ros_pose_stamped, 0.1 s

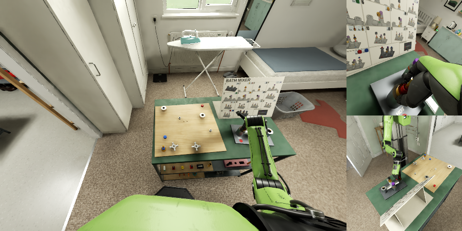R 552 -418 85, 10 7 -99, 54 -84 0, 13, tips 14 27 125, 17 66 125, 7 44 70, -10 42 62. Base. Camera 125 6 734, 60 5 -80, 9 -100 0
pose: {position: {x: 0.5520, y: -0.4176, z: 0.0853}, orientation: {x: -0.957, y: -0.282, z: -0.058, w: 0.017}}
gripper: {position: 0.0128}
thumb: {thumb_x: 0.0137, thumb_y: 0.0270, thumb_z: 0.1249}
index: {index_x: 0.0171, index_y: 0.0657, index_z: 0.1253}
middle: {middle_x: 0.0066, middle_y: 0.0438, middle_z: 0.0697}
ring: {ring_x: -0.0100, ring_y: 0.0417, ring_z: 0.0619}
base: {forward: 0.0000, left: 0.0000, turn_left: 0.000}

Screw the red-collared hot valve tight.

pose: {position: {x: 0.5515, y: -0.4173, z: 0.0858}, orientation: {x: -0.958, y: -0.281, z: -0.057, w: 0.017}}
gripper: {position: 0.0117}
thumb: {thumb_x: 0.0147, thumb_y: 0.0255, thumb_z: 0.1239}
index: {index_x: 0.0146, index_y: 0.0687, index_z: 0.1254}
middle: {middle_x: 0.0066, middle_y: 0.0438, middle_z: 0.0689}
ring: {ring_x: -0.0099, ring_y: 0.0416, ring_z: 0.0616}
